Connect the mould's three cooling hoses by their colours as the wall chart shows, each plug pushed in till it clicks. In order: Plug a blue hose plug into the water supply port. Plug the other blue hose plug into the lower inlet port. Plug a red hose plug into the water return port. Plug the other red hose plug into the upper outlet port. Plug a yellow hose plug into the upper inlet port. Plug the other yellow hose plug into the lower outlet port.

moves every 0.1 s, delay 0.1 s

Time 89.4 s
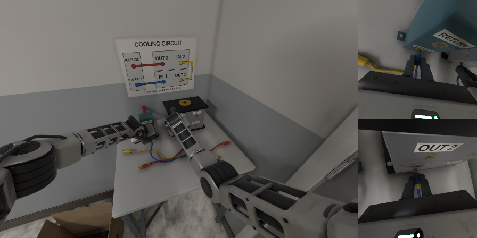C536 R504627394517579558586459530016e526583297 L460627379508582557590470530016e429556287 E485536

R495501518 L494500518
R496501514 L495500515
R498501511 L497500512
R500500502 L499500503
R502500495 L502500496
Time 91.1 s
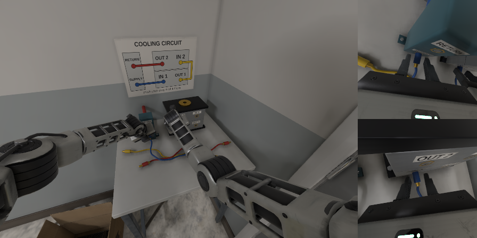C536 R504624393521579557589460522033e524582296 L459624379503582558588470537034e426552287 E485536

R523489486503517503500 L498489480499484501500
R528492486503517504500 L498493478498483501500e495487501
R532496486503517505500 L500495477498483501500e497489500
R535498487504517505500 L501497476498484501500e500493501
R536500487504517504500e512514489 L501500475498484501500e501496501
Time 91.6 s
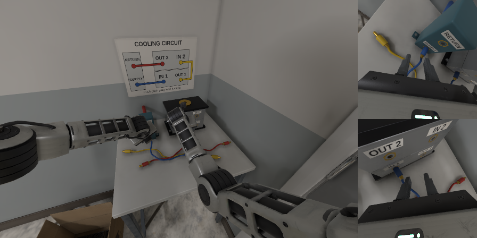C536 R517619386532578553594466494033e525588291 L458619368486583554575473561034e423546287 E485536

R536500488504516505500 L501501476498484501500
R534501489504516505500 L501501477498484502500
R533500490504516505500 L501500479498484502500
R531500490504516505500 L501501480498484501500
R529500492504517505500 L500501482498484501500
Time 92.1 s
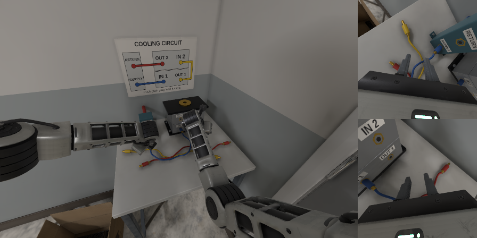C536 R538619379540578548589479459033e531595285 L459619354467584544551477583034e426545288 E485536

R527501493504517505500 L499501484498484502500
R526501494504516505500 L499501485498484502500
R524501495504516505500e506501502 L499501486498483501500
R523500497504516505500 L499501487498483501500
R521500498505517505500 L498502489498484501500
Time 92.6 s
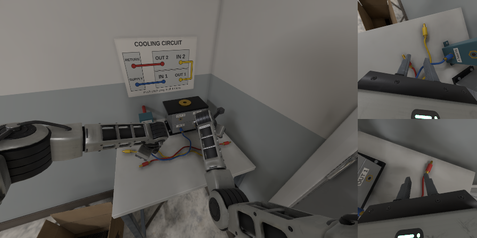C536 R552619376546579540573492432033e533596285 L458619346454584528523481595034e431547289 E485536

R520501497505517505500 L498502490498484501500
R518503497504516505500 L497503491498484502500
R517505498504516505500 L497505492498484502500
R514506499504516505500 L497506493498484501500
R512507499504516505500 L497507494498485501500
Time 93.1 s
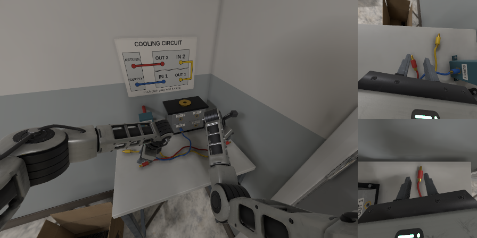C536 R563621375550581532548504413033e533594288 L457621340446583509493485599034e438551289 E485536

R509507500504513504500 L497507496499487501500
R506506500503510503500 L498507497499490501500
R503505500502507503500 L498505498499493501500
R501503500501504502500 L499503500500496501500
R500501500500502501500 L499501500500498500500
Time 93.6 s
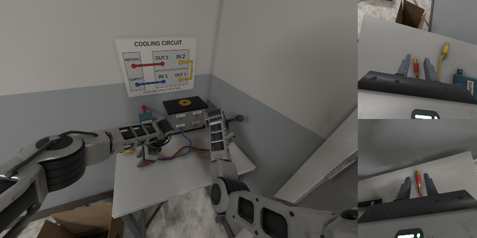C536 R566624375550583526529512405033e533592290 L455624339443582496473486595034e443555289 E485536

R500500500500501500500
R500500500 L500500500
hold
R500501500 L500501501500500501500
R499506501500499500500 L501503502502498504500
